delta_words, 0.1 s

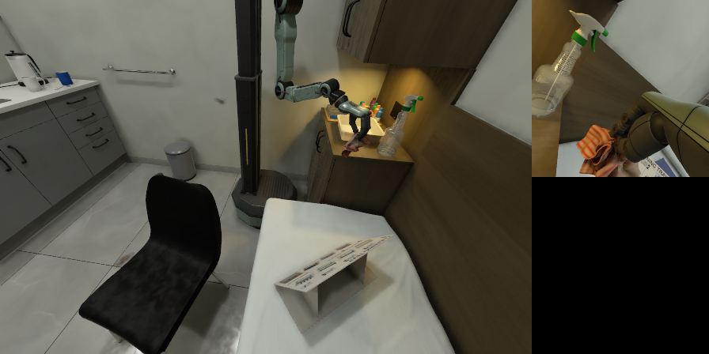R 459 401 851, 26 93 -26, 66 -37 -66, 0, tips 16 47 148, 34 56 149, 5 63 152, -17 58 146. Base. Camera 1375, 2 62 78, 100 -3 0

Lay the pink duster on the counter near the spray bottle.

R left 1 up 1 tipaway 0t507525489i493487494m501487493r500500500 B515500492
